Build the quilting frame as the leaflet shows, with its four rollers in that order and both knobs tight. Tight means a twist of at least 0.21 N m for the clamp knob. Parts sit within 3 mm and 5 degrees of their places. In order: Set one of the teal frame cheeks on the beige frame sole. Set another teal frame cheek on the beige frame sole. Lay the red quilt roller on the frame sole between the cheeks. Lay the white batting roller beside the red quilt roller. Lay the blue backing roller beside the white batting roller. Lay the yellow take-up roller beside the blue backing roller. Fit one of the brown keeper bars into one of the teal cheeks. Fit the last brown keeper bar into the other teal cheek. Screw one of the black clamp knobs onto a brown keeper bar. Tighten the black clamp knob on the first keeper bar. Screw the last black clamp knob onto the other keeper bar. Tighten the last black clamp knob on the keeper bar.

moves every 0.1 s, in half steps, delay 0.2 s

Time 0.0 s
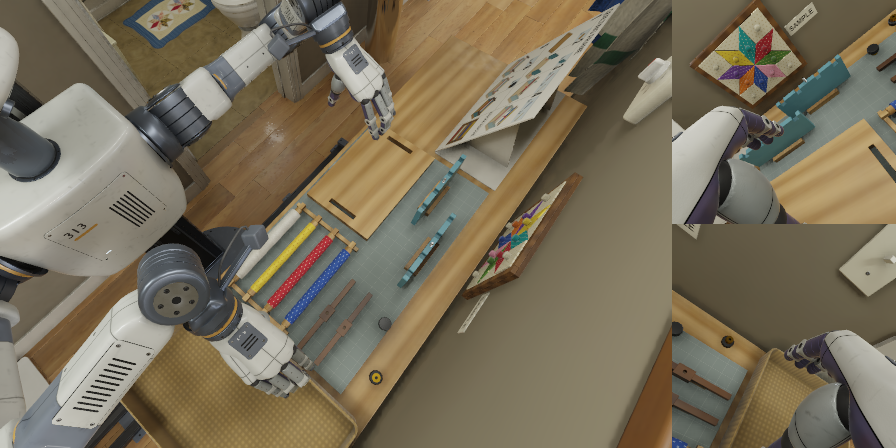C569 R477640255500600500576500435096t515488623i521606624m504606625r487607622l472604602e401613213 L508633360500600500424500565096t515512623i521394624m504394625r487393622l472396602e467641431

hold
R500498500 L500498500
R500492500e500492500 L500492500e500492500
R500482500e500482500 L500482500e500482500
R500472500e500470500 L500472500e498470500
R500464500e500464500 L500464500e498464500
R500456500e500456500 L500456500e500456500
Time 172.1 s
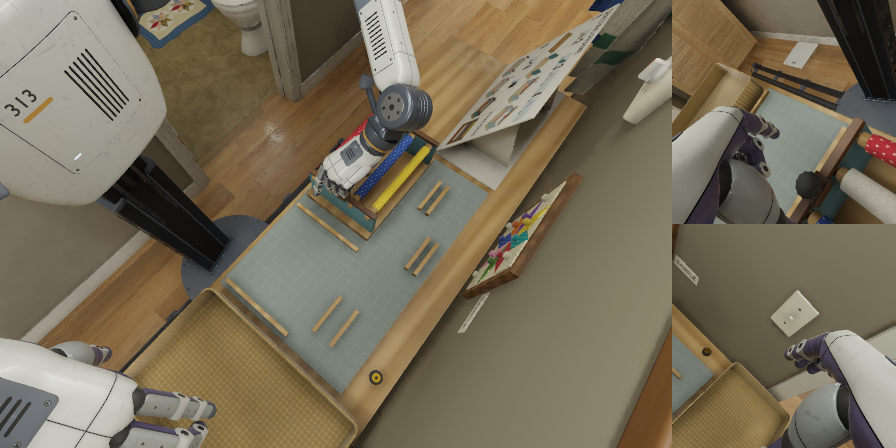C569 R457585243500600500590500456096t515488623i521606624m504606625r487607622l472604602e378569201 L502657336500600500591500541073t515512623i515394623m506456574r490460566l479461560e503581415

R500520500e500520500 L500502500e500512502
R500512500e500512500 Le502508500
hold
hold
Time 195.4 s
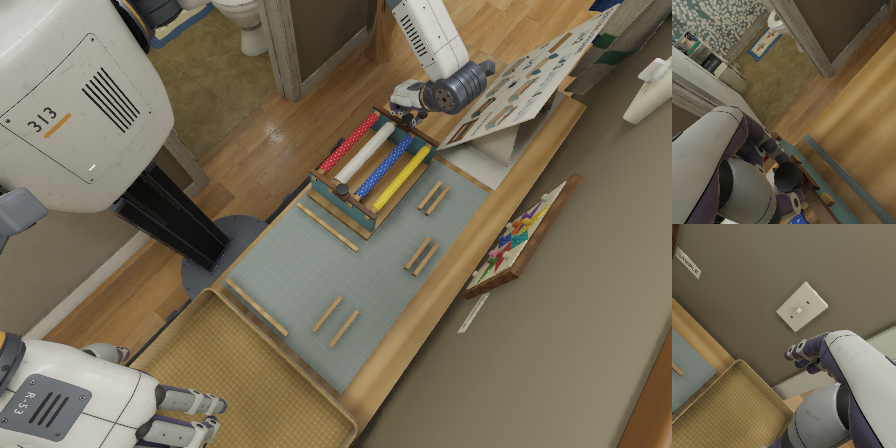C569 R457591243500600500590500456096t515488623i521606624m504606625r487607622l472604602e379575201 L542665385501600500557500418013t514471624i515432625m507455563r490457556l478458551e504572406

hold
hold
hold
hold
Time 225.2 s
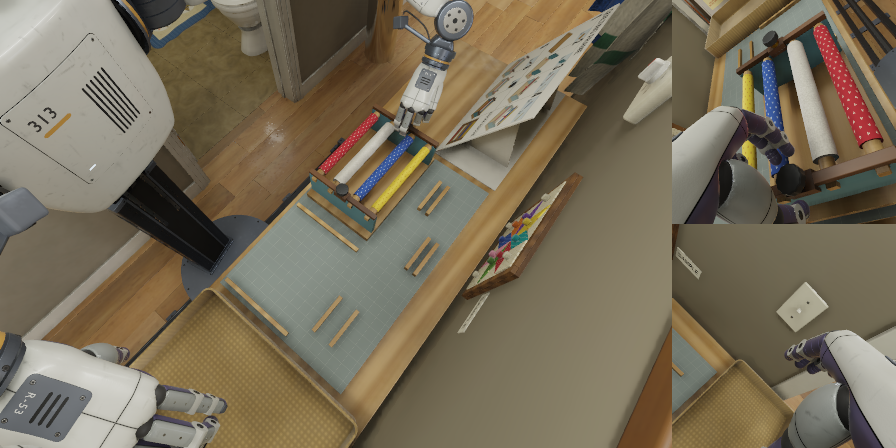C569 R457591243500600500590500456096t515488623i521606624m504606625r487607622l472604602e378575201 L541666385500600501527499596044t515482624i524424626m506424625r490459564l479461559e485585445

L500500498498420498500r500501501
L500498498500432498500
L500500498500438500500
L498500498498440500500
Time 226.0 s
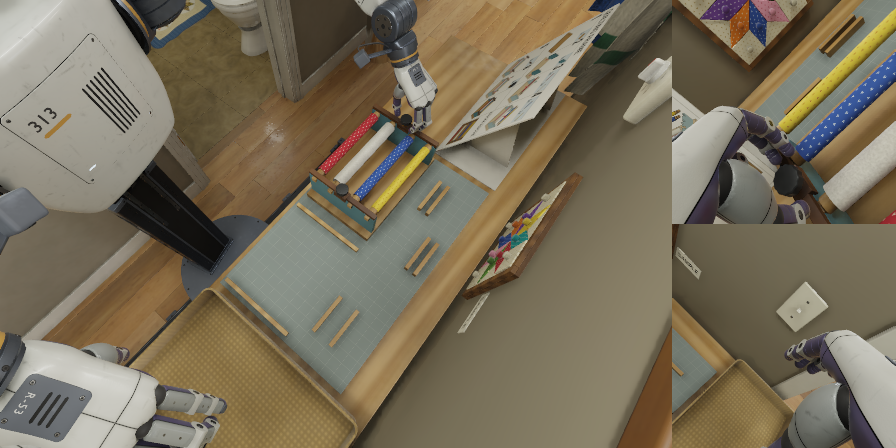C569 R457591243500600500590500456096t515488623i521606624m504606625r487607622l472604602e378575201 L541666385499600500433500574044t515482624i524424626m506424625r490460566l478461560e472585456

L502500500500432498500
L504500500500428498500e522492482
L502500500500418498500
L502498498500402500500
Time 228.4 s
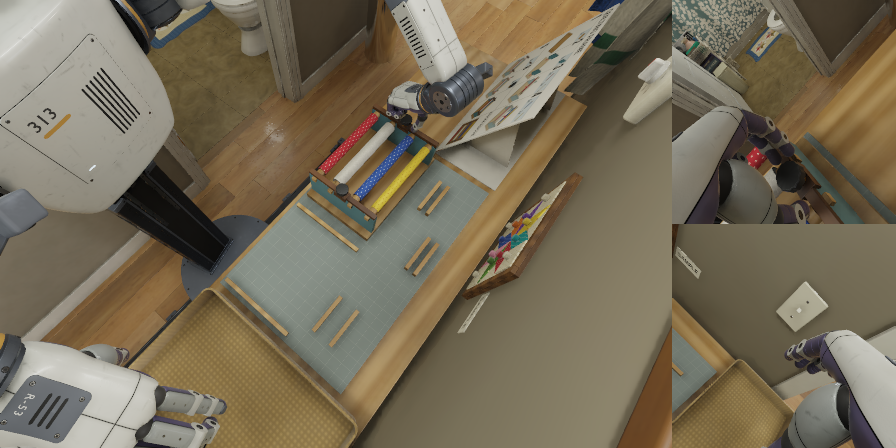C569 R457591244500600500590500456096t515488623i521606624m504606625r487607622l472604602e378575201 L541666385500600500556500417044t515482624i524424626m506424625r490460566l478461560e504570404

L500500496t500495500i500506500m500505500
Le500508506
Li500506500m500505500
L500500502t500496500i500506500m500505500
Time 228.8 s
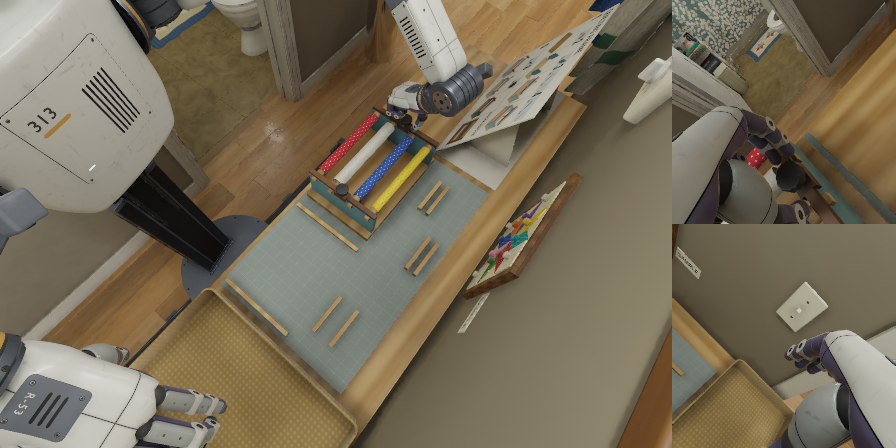C569 R457591243500600500590500456096t515488623i521606624m504606625r487607622l472604602e378575201 L541666384500600500556500417042t515481624i524425626m506425625r490460566l478461560e504570404

Li500506500m500505500
Lt500496500i500504500m500505500
L500500498500502500500t500496500i500501499m500505500
L500500498500504500500t500496500m500503500e500508508
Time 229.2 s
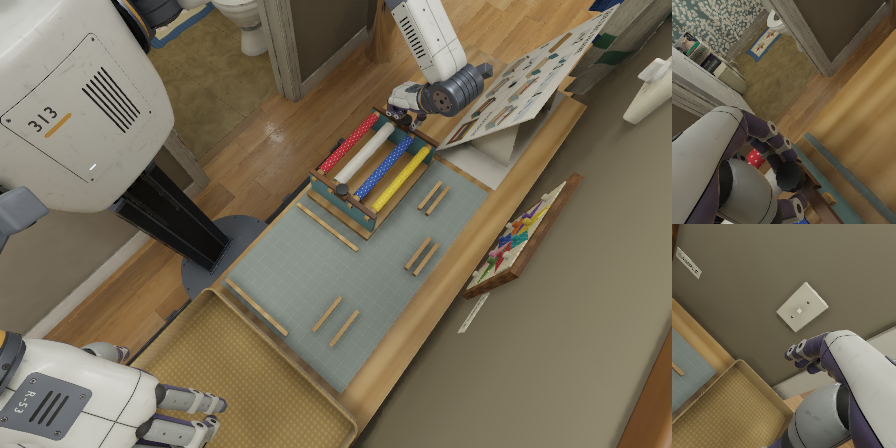C569 R457591244500600500590500456096t515488623i521606624m504606625r487607622l472604602e378575201 L541666385500600500556500417029t515476624i524432626m506433626r490460566l478461560e504571405

L500500498500510500500t500496500m500500499e498510514
L500500500500520500500t500496500e498506514
L500500500500542500500t500497499i499503499m500504498e494508526
L500500500498568502500t500491497i499506499m500508498r500500498l501500498e491520546
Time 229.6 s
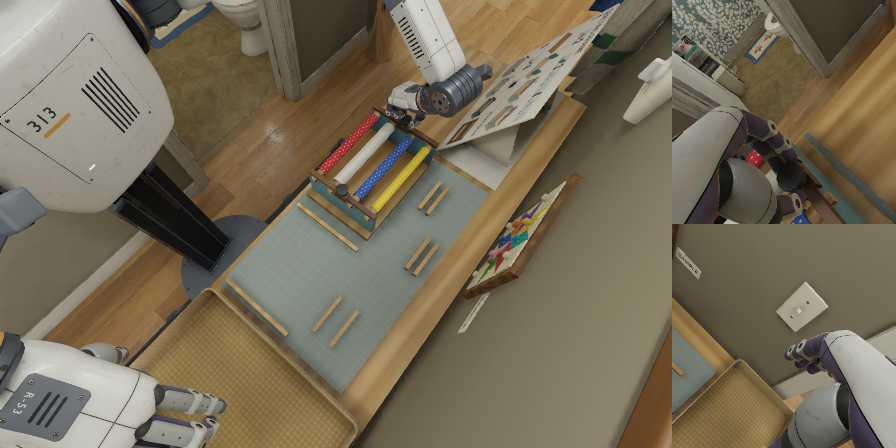C569 R457591243500600500590500456096t515488623i521606624m504606625r487607622l472604602e378575201 L541666384500600500553500415025t516472624i524432625m506434626r490460566l478461560e504572406

L500502500498594500500t500490497i499508499m500509498r500500497e483538570
L502502500498612500500t500488497l501499497e471548590
L502502500500620498500t500487496i499509498m500508497r500500497e463544593
L504502498500622498500t500485496m500509497r500500497l501500498e453532595
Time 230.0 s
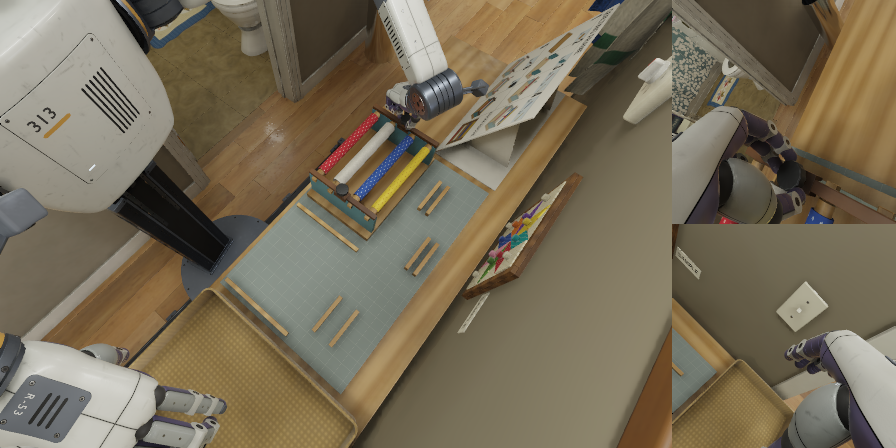C569 R457591243500600500590500456096t515488623i521606624m504606625r487607622l472604602e378575201 L541666385499600500503500400022t516471624i524432626m506435625r490460564l479461558e501578420

L504502496498624498500l500500498
L502502496498622500500r500500497l500500498e431520601
L502502496498622500500t503484495l500500498
L502502498498622498500
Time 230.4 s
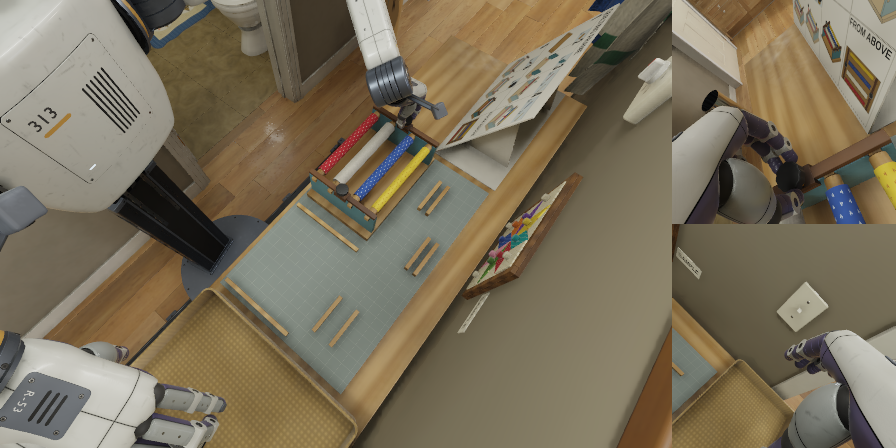C569 R457591244500600500590500456096t515488623i521606624m504606625r487607622l472604602e378575201 L541666385499600500434500425022t514471624i524434625m506435625r490460561l479460555e493582434

L502502498498612498500t504483495i499506498m500508497r500499498l500499498
L500502498498602500500
L502502498500590500500
L502502498498576500500m500506498r500499499l500499499
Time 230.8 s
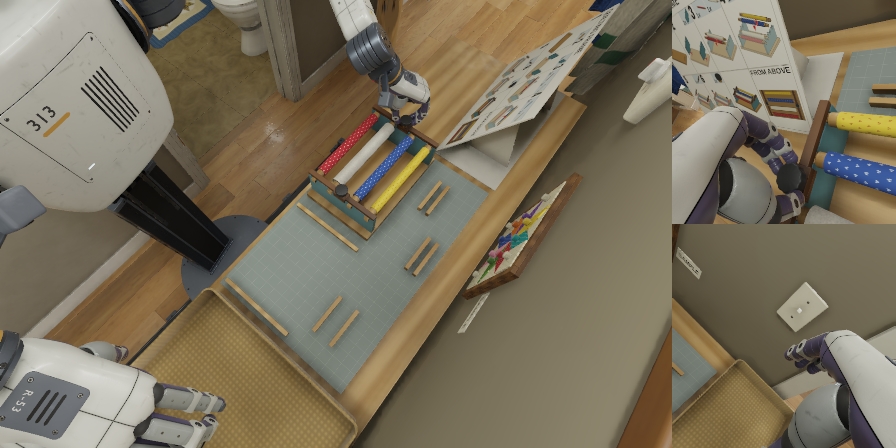C569 R457591244500600500590500456096t515488623i521606624m504606625r487607622l472604602e378575201 L541666385499600500400499507022t515472624i524435625m506437625r490459558l478460553e475586454

L502502498498566500500
L502502498498560500500
L502502498500560498500r500499499
L502502498500560500500
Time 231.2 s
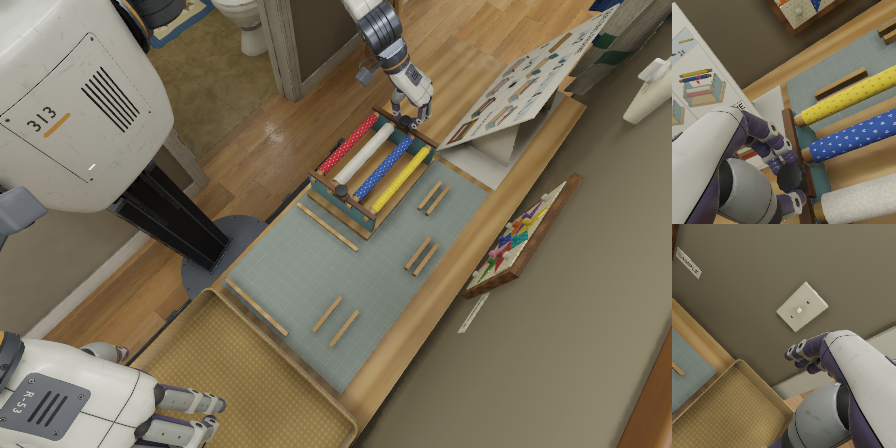C569 R457591244500600500590500456096t515488623i521606624m504606625r487607622l472604602e378575201 L541666385499600500414499551022t516472624i524434625m506437625r490458557l478459552e471587456

L502502498500562500500
L500502498498562500500
Re500498500 L500502498500566500500e522512484
L500502498500576502500
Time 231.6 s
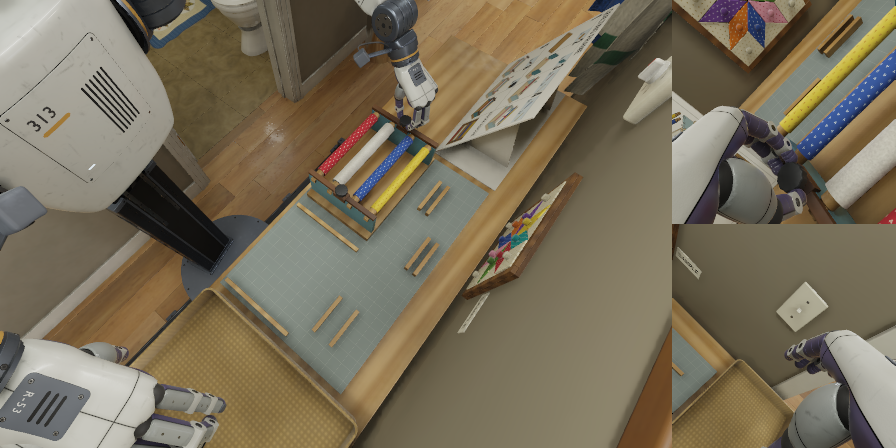C569 R457591244500600500590500456096t515488623i521606624m504606625r487607622l472604602e378575201 L541666385500600501442499581022t516472624i524434625m506437625r490458556l478458551e472587456

L498502496500588502500
L498502496498602502500t499483495i499508498r500499499l500500499
L498502496500616502500
L498502498500624502500e575514413
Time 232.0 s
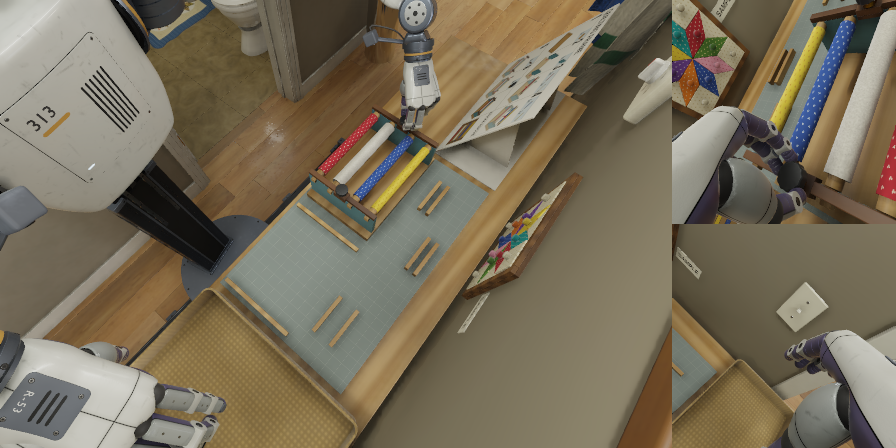C569 R457591244500600500590500456096t515488623i521606624m504606625r487607622l472604602e378575201 L541666385501600501489500599022t517471624i524434625m506436625r490458556l478458551e479589451

L498502498500624502500
L498500498502624502500
L496502498502624502500e553502407
L498500498504626502500
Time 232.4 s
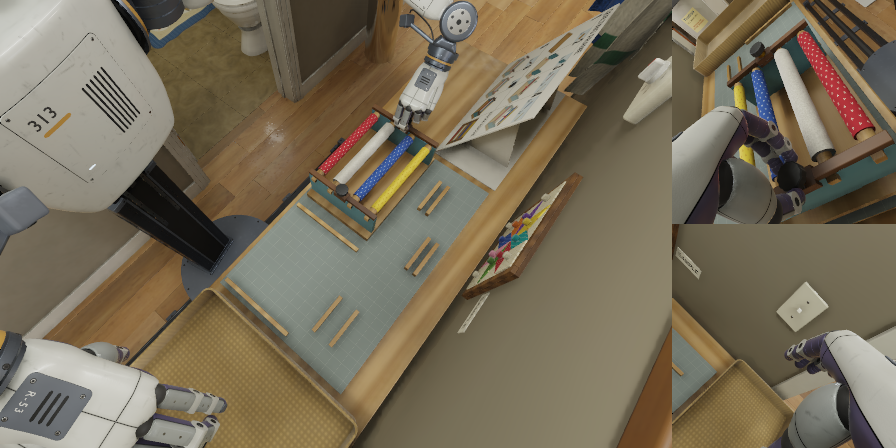C569 R457591243500600500590500456096t515488623i521606624m504606625r487607622l472604602e378575201 L542666385501600499565500576022t516471624i524434625m506436625r490457555l478458551e492592435

L498500500504624502500
L498500500504610502500e521490450
L498500500504590502500
L500500502504556500500
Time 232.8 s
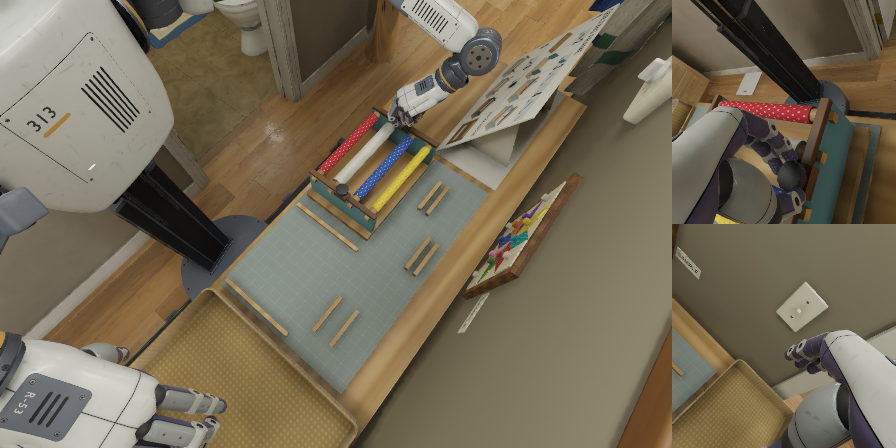C569 R457591243500600500590500456096t515488623i521606624m504606625r487607622l472604602e378575201 L541666384501600499600499500022t516471624i524433625m506436625r490457555l478458550e501592419

L500500502502526500500
hold
Lt499489497i499505499m500504499
hold
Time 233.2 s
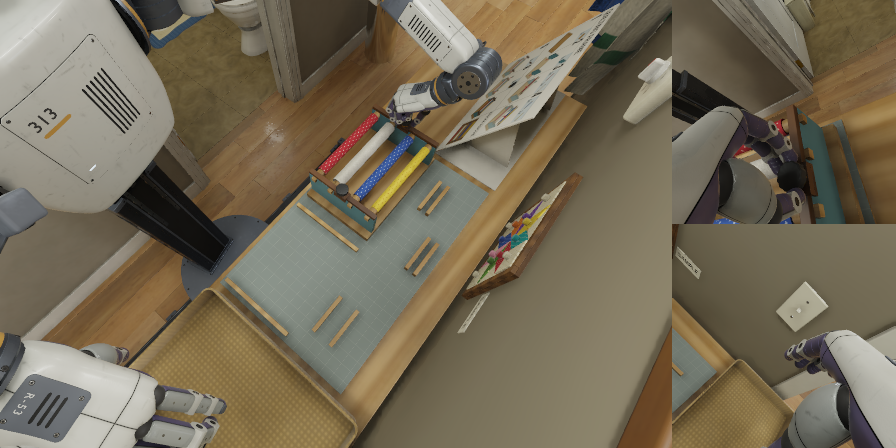C569 R457591243500600500590500456096t515488623i521606624m504606625r487607622l472604602e378575201 L541666384500600499590499457022t516471624i524433625m506436625r490457555l478458550e503590415

hold
Lm500505498
hold
L500500502
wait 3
Le502488496
Le504478492
Le506474490
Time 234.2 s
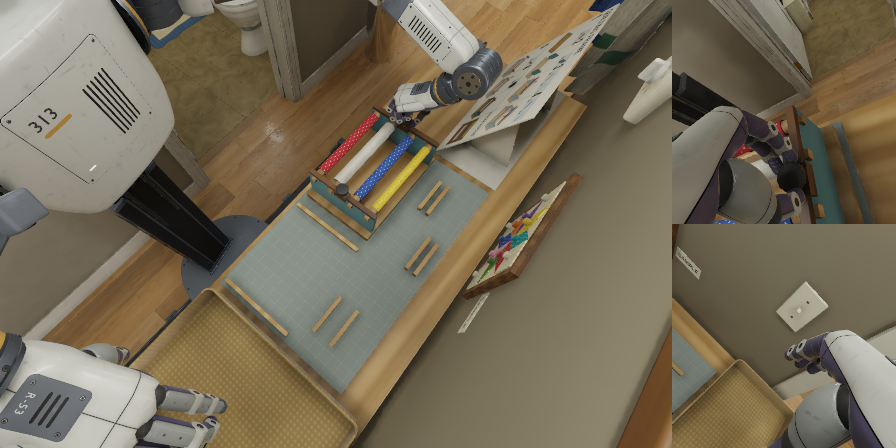C569 R457591243500600500590500456096t515488623i521606624m504606625r487607622l472604602e378575201 L541666385500600500590500457022t515471624i524433625m506435626r490457555l478458550e503590415

Re500502500 Le504476488
Le504472486
Lt500494498i499503499m500502499
Lt500501500i500501500m500501500
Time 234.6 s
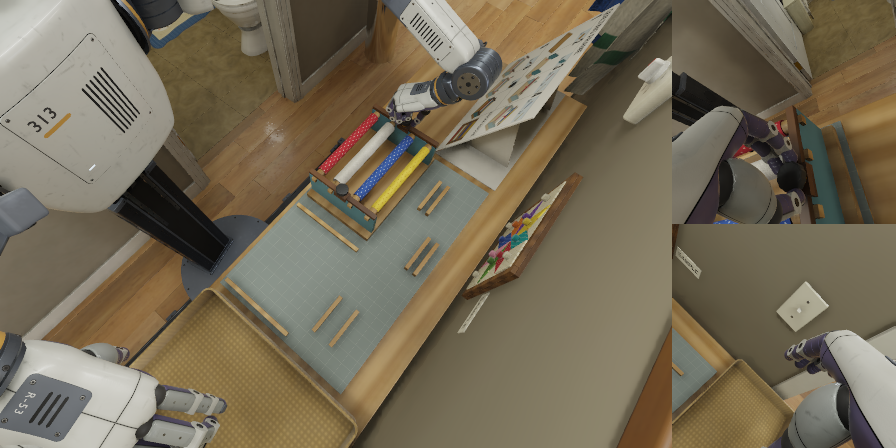C569 R457591243500600500590500456096t515488623i521606624m504606625r487607622l472604602e378575201 L541666385500600500590500457022t515471624i524433625m506435626r490457555l478458550e504584413

L500500500500490500500t500502500i500498500m500498500
L500500500500472500500t500504500i500496500m500496500
L500502500500444500500t500509500i500490500m500488500r500501502l500501501
L500502502500414500500i500492500m500490500r500502506l501502505
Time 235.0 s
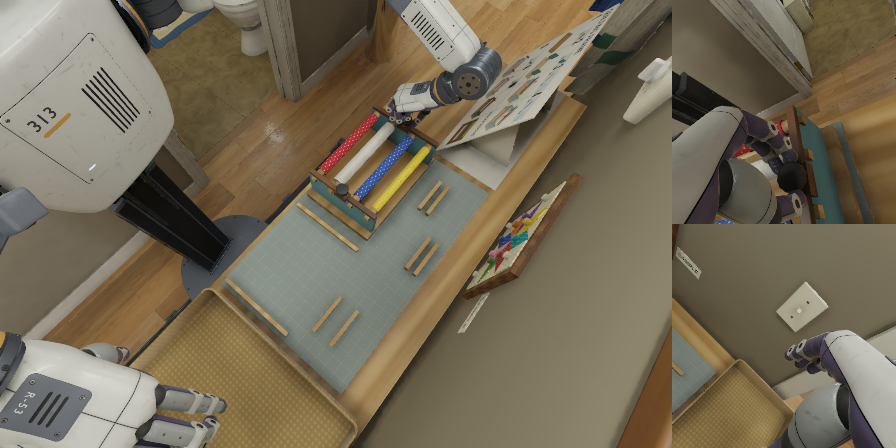C569 R457591243500600500590500456096t515488623i521606624m504606625r487607622l472604602e378575201 L541666385500600500592500462026t515474624i524432625m506434626r490457555l478458550e504584413

L500502502500392500500i500496500m500494500r500501504l501501504e483510550
L500500502500382500500r500503504l501502504
L500498502500380500500r500501505l501501504
L498498502498382500500e451496593
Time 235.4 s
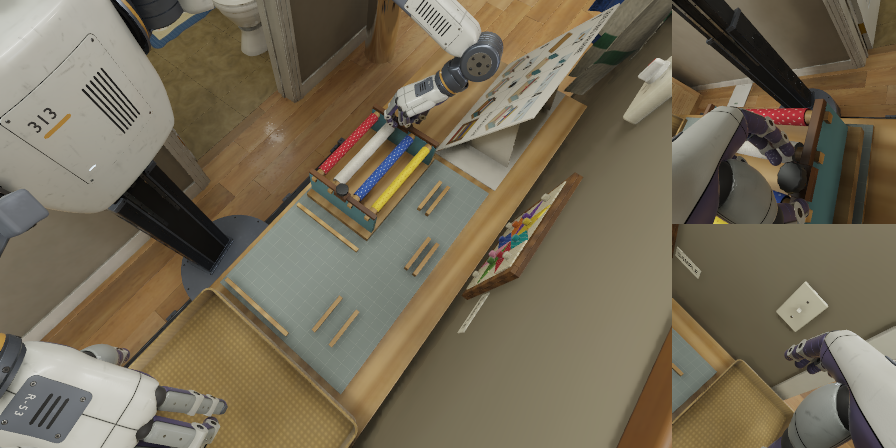C569 R457591243500600500590500456096t515488623i521606624m504606625r487607622l472604602e378575201 L541666385500600500598500522043t515482624i524424625m506424626r490459560l478460555e500587421

Re504504500 L498500500498382498500r500499503l500499503
L500500498498382498500r500500502l500500501
Re502504500 L498500500498382500500l500500501e427492589
L500498500498390500500
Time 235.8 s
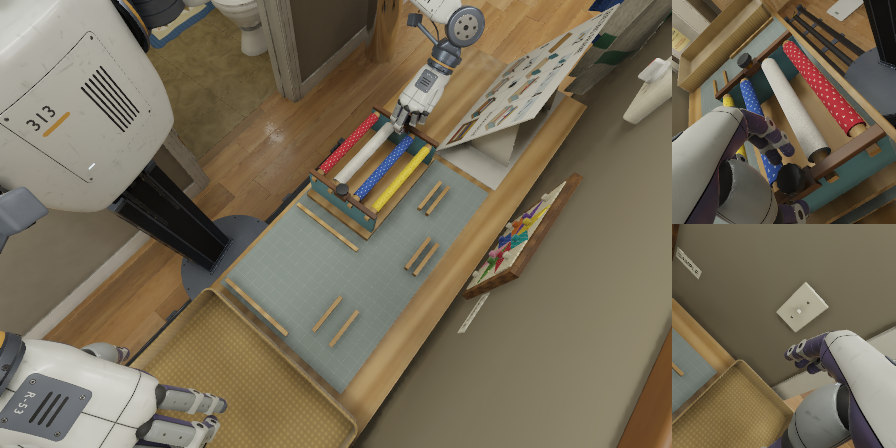C569 R457591243500600500590500456096t515488623i521606624m504606625r487607622l472604602e378575201 L541666385500600501559499581044t515482624i524424625m506424626r490460565l479461558e493586435

L498500500500398498500
L498498498500416498500
L498498498498430498500
L500500498498436498500
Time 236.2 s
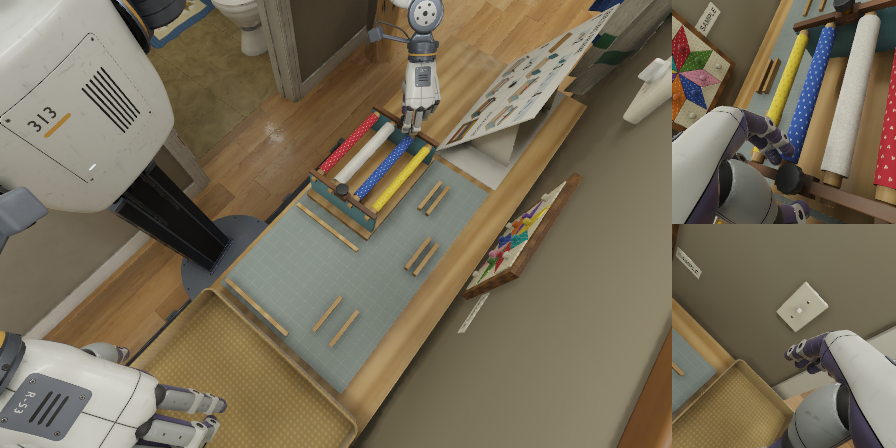C569 R457591243500600500590500456096t515488623i521606624m504606625r487607622l472604602e378575201 L541666385499600501478499597044t515482624i524424625m506424626r490460566l479461559e477585452

L500500498500438498500
L500500498500440500500
L500498498500442500500e490498506
L500500500500442500500
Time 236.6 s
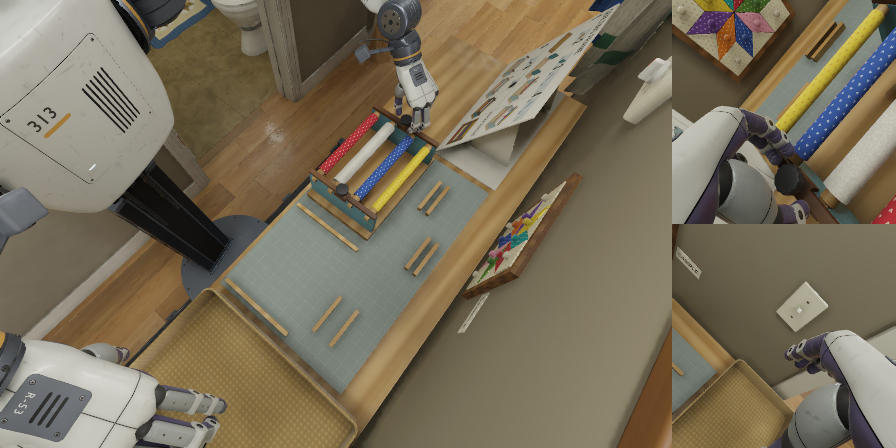C569 R457591243500600500590500456096t515488623i521606624m504606625r487607622l472604602e378575201 L541666385500600500438500578044t515482624i524424625m506424626r490460566l479461559e472585456

L500500500500440500500
L500502500500434500500
L502498498500428498500e522492480
L502498498500422498500
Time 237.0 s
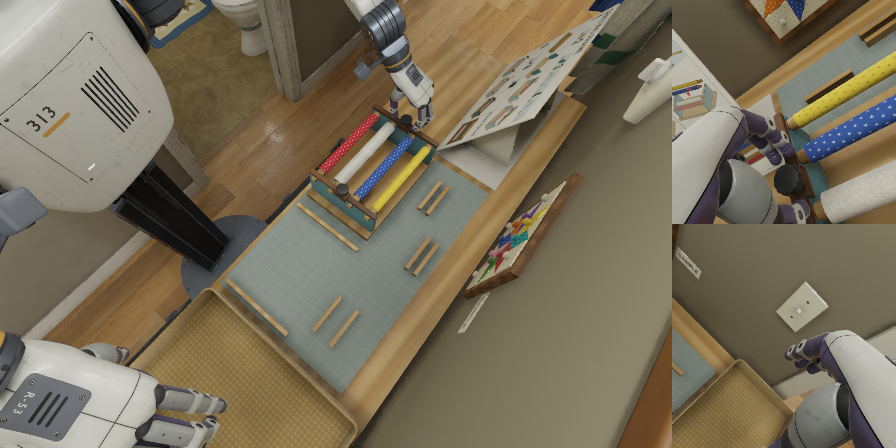C569 R457591243500600500590500456096t515488623i521606624m504606625r487607622l472604602e378575201 L541666385499600500414499552044t515482624i524424625m506424626r490460566l479461559e472585456

L502498500500406500500
L502502500500392502500e571482433
L502500498502382500500
L502500500502380500500
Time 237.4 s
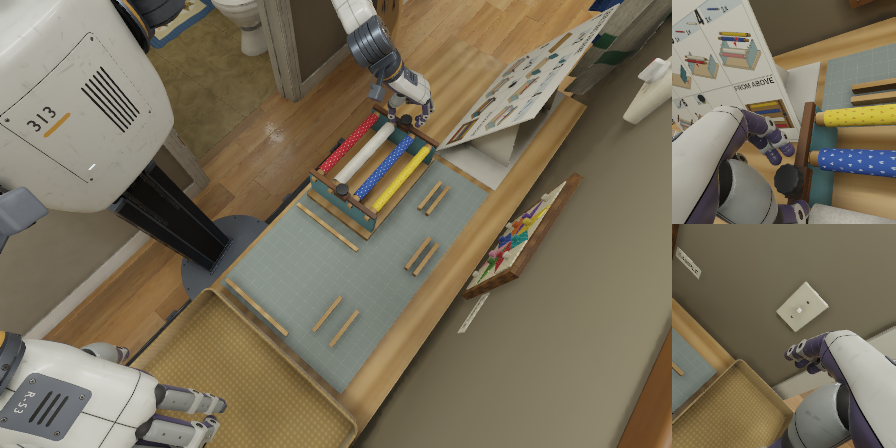C569 R457591243500600500590500456096t515488623i521606624m504606625r487607622l472604602e378575201 L541666385500600499400500499044t515482624i524424625m506424626r490460566l479461559e478584451

L500500500502382502500e569494409
L500500500502382502500
L498500498502380502500
L498504500500380504500e539514425
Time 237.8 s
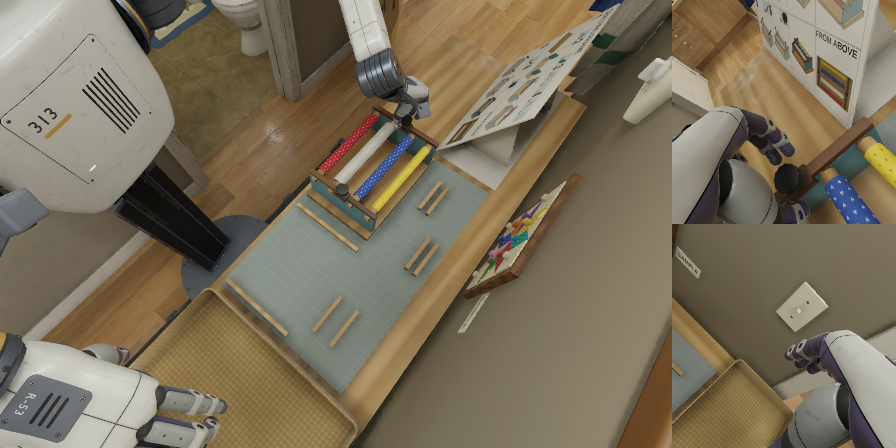C569 R457591243500600500590500456096t515488623i521606624m504606625r487607622l472604602e378575201 L541666385501600499440500420044t515482624i524424625m506424626r490460566l479461559e495581431

L500502498500380504500
L500500498500390502500
L498500498500422502500
Re500498500 L496502496500454502500e510488472
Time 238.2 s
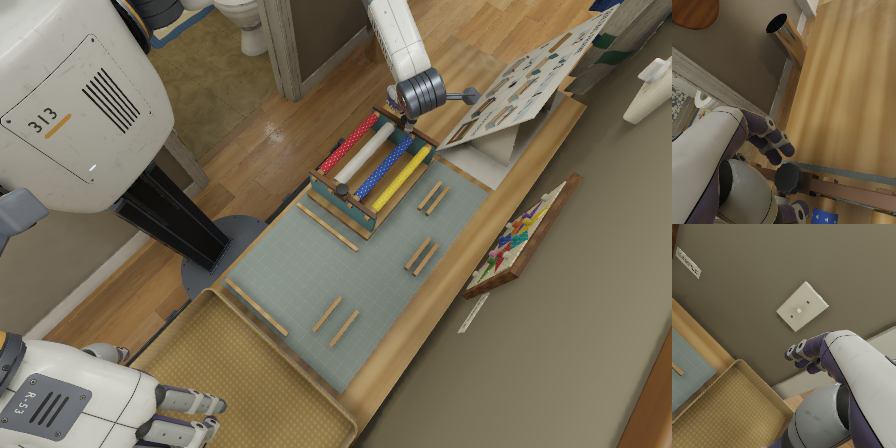C569 R457591243500600500590500456096t515488623i521606624m504606625r487607622l472604602e379576201 L541666385501600500519500402044t515482624i524424625m506424626r490460566l479461559e502585418

L496502496498474502500e513442456
L498500498500478502500e513414436
L502496502500478500500e507414432
L504494502500486498500
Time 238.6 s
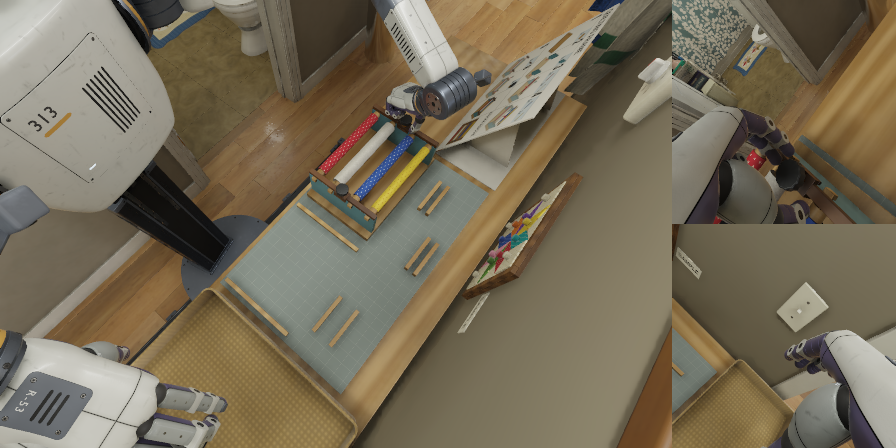C569 R457591244500600500590500456096t515488623i521606624m504606625r487607622l472604602e379575201 L541667384500600500548500412044t515482624i524424625m506424626r490460566l479461559e503581413

L504496504500494500500
Le500498496
hold
L500500500500500500500
